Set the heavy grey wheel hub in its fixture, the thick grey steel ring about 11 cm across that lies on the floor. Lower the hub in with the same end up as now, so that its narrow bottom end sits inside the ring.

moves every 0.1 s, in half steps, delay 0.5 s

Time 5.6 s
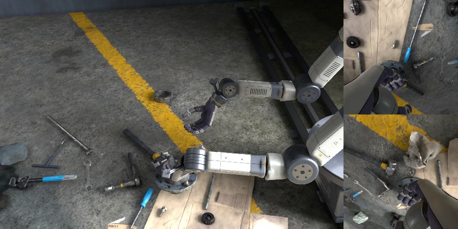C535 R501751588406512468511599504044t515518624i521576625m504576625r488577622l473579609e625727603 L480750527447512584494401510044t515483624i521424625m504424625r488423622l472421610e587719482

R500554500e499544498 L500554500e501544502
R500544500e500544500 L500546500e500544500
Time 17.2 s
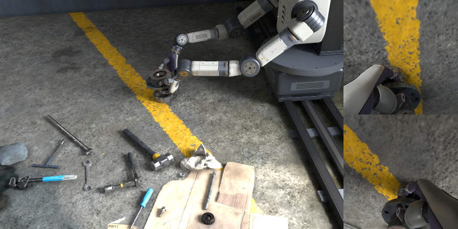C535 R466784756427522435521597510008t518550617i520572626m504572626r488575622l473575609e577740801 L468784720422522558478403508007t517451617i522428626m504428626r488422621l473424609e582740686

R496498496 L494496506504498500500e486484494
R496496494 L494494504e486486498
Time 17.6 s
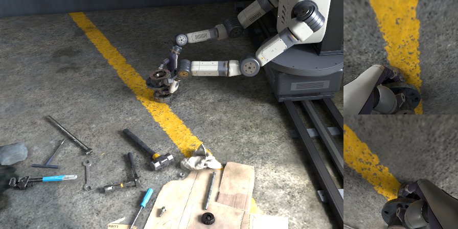C535 R466784756427522435521597510008t518550617i520572626m504572626r488575622l473575609e576740801 L468784720422522558478403508007t517451617i522429626m504428626r488422621l473424609e582740686

R488478494 L486476506e482478502
R488480494 L486476506e480478504
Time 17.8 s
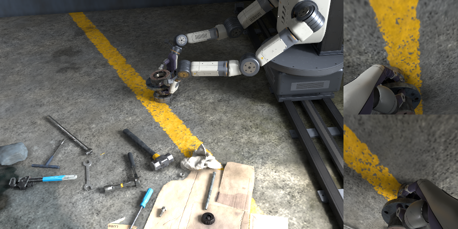C535 R466785757427522435521597510008t518549617i520572626m504572626r488575622l473575609e576739800 L467786720422522558478403508007t517451617i522429626m504428626r488422621l473424609e581740686

R490482494498500502500 L488478504504500504500e484482504
R492482494498500506500 L490478504504500508500e492494502
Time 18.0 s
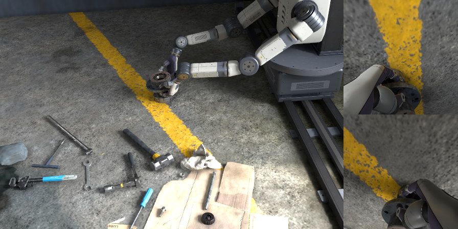C535 R466788757427523435521597510008t518550617i520572626m504572626r488575622l473575609e576739799 L468789720422523558477403507007t517451617i522429626m504428626r488422621l473424609e581739686

R498482494498502510500 L494480504502498512500e504512498
R502482494496502516500 L500478506502498516500e516530494
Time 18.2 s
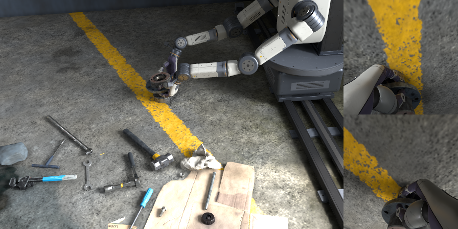C535 R465789756427522435521597510008t518550617i520572626m504572626r488575622l473575609e575738799 L467789720421522558478403507007t517451617i522429626m504428626r488422621l473424609e580737686

R508488494496500516500 L506484506502498518500e524536490
R510490494496500516500 L506486506502500518500e522532492
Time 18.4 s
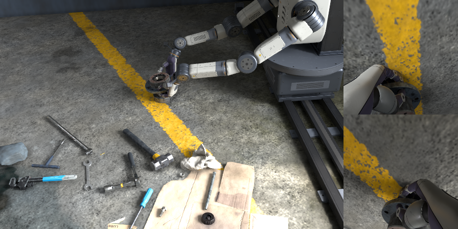C535 R464789756427522435521597510008t518549617i520572626m504572626r488575622l473574609e574736798 L466790720421522558478403507007t517451617i522429626m504428626r488423621l473424609e578735686

R506492494496500512500 L504490506504500514500e514520500
R504498494 L502494506e504508506
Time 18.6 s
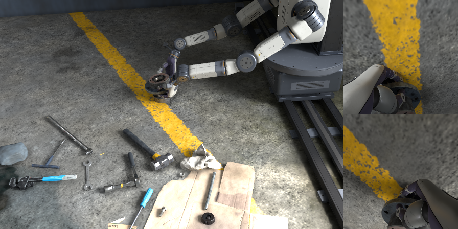C535 R464791756427522435519598510008t518550617i520572626m504572626r488575622l473574609e574736797 L466791720421521558479402507007t517451617i522428626m504428626r488422621l473424609e578735686

R502500494r500495499 L500498506e496500508
Rt501511494i500477493 L500496506e494500506
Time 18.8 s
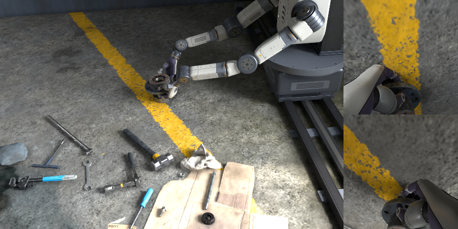C535 R464791756426518436515598510008t518550617i520572626m504572626r488575622l473574609e576739798 L466792720420518558484402508007t517451617i522429626m504428626r488423621l473424609e580738686

Rt501513493m500488496 Lt502487493m500512496r500504500e496500504
R502496492500500500500m500489496l500498500 Ll499502500
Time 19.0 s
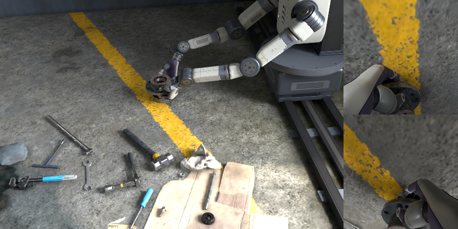C535 R465792756425514435510599510008t518549617i520572626m504572626r488575622l473575609e579742799 L467793720419513558489401508007t517451617i522429626m504429626r488423621l473424609e583741685

hold
hold
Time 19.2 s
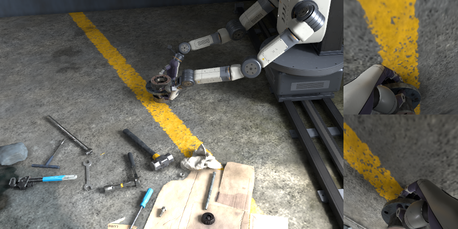C535 R466793756425511435507599509008t518549617i520571626m504571626r488574621l472574609e579743799 L467793720419510558492401507007t517452617i521430626m504429626r488423621l473425609e584742685

R502506492t501510495i499484495m500492497r500497500 L500504506t502490495i499517495m500509497r500503500
R502508494t500503498i500494499m500497499r500499500l500499500 L500506506t501496498i500506499m500503499r500501500l500501500
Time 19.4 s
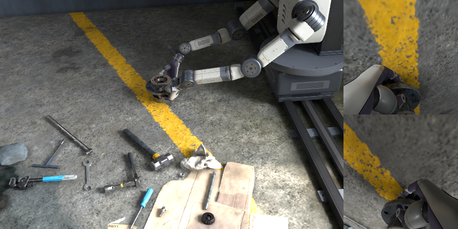C535 R466793757425511435507599509008t517547617i520570625m504570625r488573621l473573610e579743799 L467793720419510558493401507007t517453618i521431626m504430626r488424621l473426609e584742685

R502508496498500498500t500499500i500501500m500501500r500501500l500502500 L502506504t500501500i500499500m500499500r500498500l500499500
R506510502t500498500i500504500m500504500r500504500l500504500 L506508498500500498500t500502500i500496500m500496500r500496500l500496500
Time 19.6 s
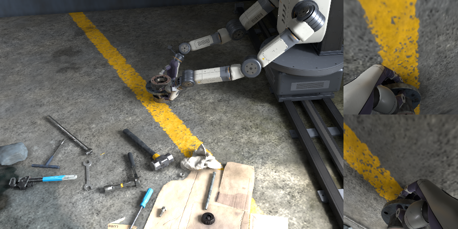C535 R466793756424511435507599509008t517547617i521570625m504570625r488573621l473572610e579743799 L467793720419510558493401507007t517453618i521431626m504430626r488424621l473426609e584742685

R512510520t500496501i500505500m500505500r500506500l500506500 L512508480t500505501i500495500m500495500r500494500l500495500
R519512542t498477506i500511500m500511500r500509500l500510500 L523510460t499524505i500490499m500488499r500489500l499489500
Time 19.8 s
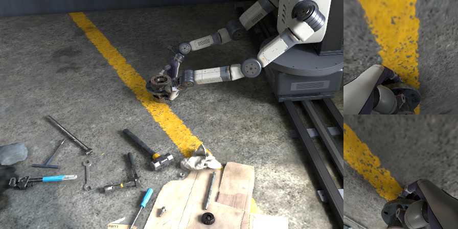C535 R466793756424511436507599509008t518547617i521570625m504570625r488573621l473572610e580743799 L467793720419510558493401507007t517453618i521431626m504430626r488424621l473426609e584742685

R525510562t498474506i500508500m500507500l500506500 L531512440t499525506i500491499l500494500
R527500568t498477505i500503500m500503500r500501500 L533502435t499522505i500496500m500497500r500497500l499498500e541536443
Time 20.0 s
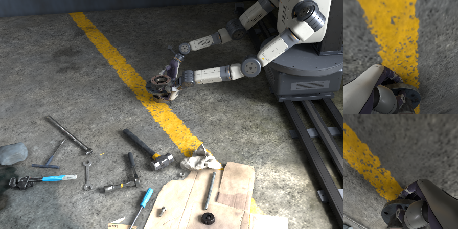C535 R465793756424511436506599509008t518547617i521570625m504570625r488572622l473572610e579743798 L467793720419510558493400507008t517454618i521431626m504431626r488425621l473426609e583742685

R527478570t499488502i500498500r500497500e535524565 L531480430t499512502i500501500r500505500l500503500
R523458566t500494501m500498500r500497500e531518567 L529458434m500504500r500509500
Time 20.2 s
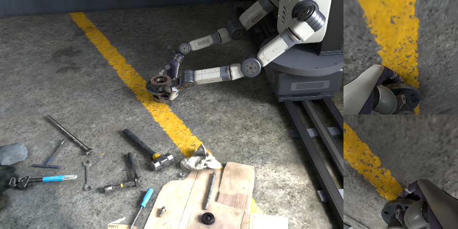C535 R465793756424510435506599509011t518546617i521572626m504572625r488574621l473573610e579743798 L467793720419509558493400507011t517454618i522428626m504428626r488422621l473424609e584742685

R519432558e525508562 L525432442
R515420546t500498500 L521420454t500502500
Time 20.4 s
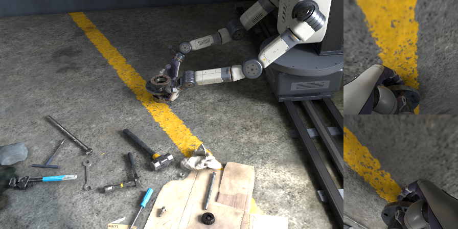C535 R467793760424510436506599508021t517540619i521576626m504576625r488578622l473578610e581744801 L469793717419510558493400507021t516460619i522424626m504424626r488418621l473420609e586744683

R511416534 L515416466
R508430524 L510430476
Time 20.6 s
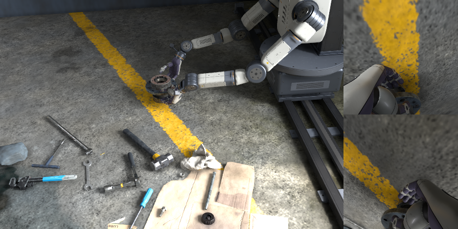C535 R469794767424511436507599508044t516522623i521581626m504580625r488582622l473581610e584748806 L472794710419510557492401507045t516478623i521419625m504418625r488413621l473417609e589748678

R504456514 L504458488
L502482496
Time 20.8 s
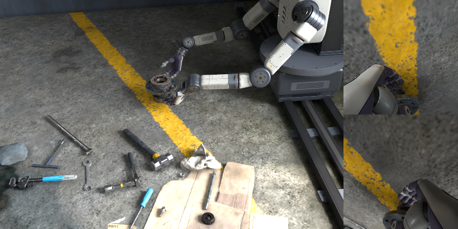C535 R472790774424511436507599509047t515517624i521579626m504579625r488579622l473581610e588749813 L475790704419510558492401507047t515483624i521421626m504421626r488418621l473418609e593750671

hold
hold
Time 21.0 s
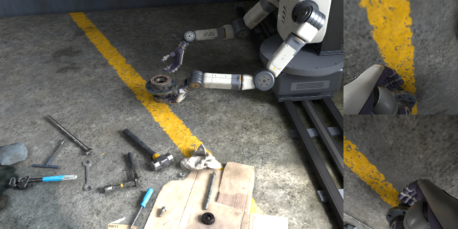C535 R473782779424511436507599509048t515516624i521579626m504579625r488579622l473581610e590750818 L477782699419510558492401507047t515483624i521421626m504421625r488421621l473419609e596751666

hold
hold
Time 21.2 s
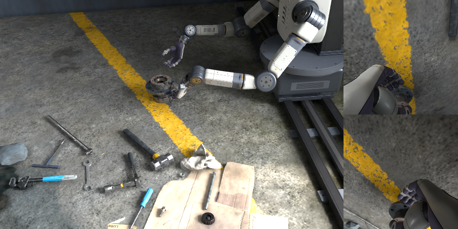C535 R474774781424511436507599509048t515515624i521579626m504578625r488579622l473581610e590749821 L478774696419511558492401507048t515484624i521421626m504421625r488421621l473419609e597751663

hold
hold
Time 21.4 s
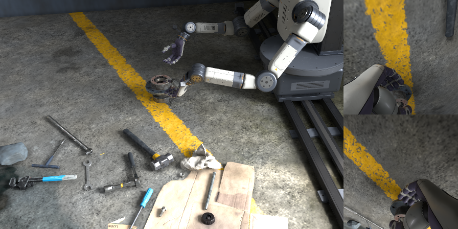C535 R474772782424511436507599509048t515515624i521579626m504578625r488579622l473581610e590749822 L478772696419510558492401507048t515484624i521421626m504421625r488421621l473419609e597751663

hold
hold
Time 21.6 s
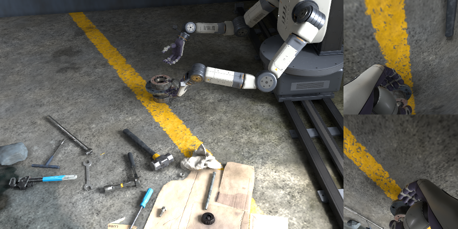C535 R474772782424511436507599509048t515515624i521579626m504578625r488579622l473581610e590749822 L478772695419510558492401507048t515484624i521421626m504421625r488421621l473419609e597751663

hold
hold
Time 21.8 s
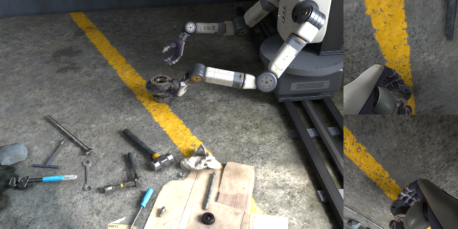C535 R474772782424511435507599509048t515515624i521579626m504578625r488579622l473581610e590749822 L478772695419510558492401507048t515484624i521421626m504421625r488421621l473419609e597751663

hold
hold
